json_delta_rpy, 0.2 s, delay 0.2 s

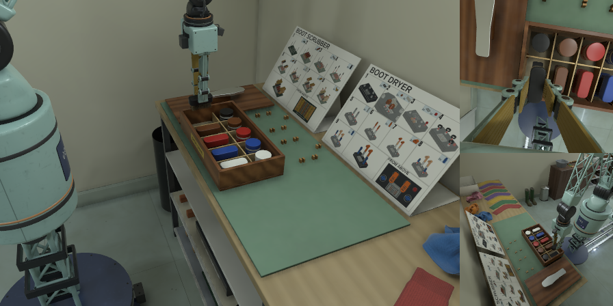R 601 111 962, 0 5 -100, 2 -100 -5, 33. Base. Camera 229 -1028 1525, 32 76 -56, 92 -39 0

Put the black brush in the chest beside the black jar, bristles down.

{"arm": {"grip": 0.00}}
